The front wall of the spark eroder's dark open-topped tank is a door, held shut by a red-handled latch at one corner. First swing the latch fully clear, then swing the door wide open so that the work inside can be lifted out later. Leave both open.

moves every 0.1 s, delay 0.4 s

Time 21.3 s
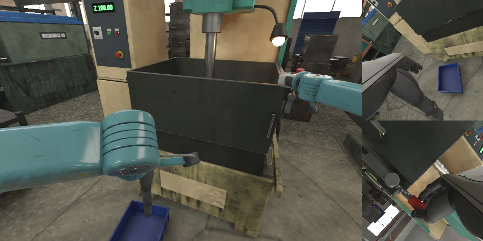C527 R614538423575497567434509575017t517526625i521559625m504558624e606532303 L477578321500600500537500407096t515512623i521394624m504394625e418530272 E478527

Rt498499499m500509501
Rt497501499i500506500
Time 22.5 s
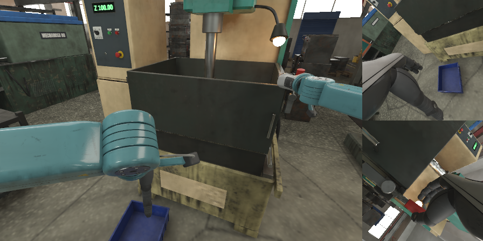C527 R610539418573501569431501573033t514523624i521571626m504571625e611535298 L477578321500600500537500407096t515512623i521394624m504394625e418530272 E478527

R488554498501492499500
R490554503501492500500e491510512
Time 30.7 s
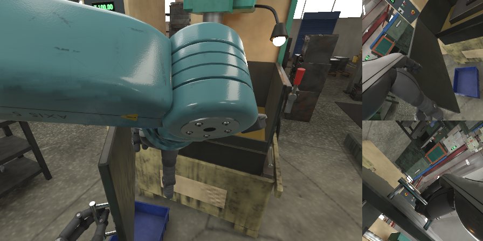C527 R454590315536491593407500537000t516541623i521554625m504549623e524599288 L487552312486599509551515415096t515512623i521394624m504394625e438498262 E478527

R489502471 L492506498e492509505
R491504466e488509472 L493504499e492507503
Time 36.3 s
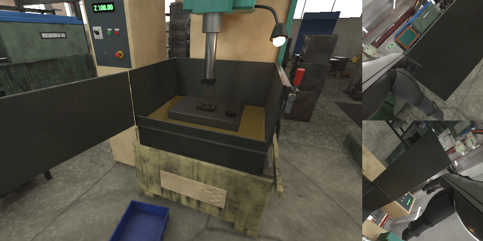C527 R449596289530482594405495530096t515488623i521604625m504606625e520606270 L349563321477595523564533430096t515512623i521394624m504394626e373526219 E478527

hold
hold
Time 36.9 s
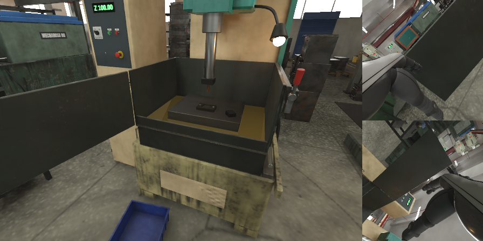C527 R449596289530482594405495530096t515488623i521604625m504606625e520606270 L349563322477595523564532430096t515512623i521394624m504394626e373526220 E478527

hold
hold
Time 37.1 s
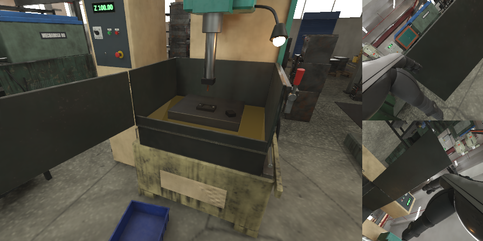C527 R449596289530482594405495530096t515488623i521604625m504606625e520606270 L349563322477595523564532430096t515512623i521394624m504394626e373526220 E478527

done
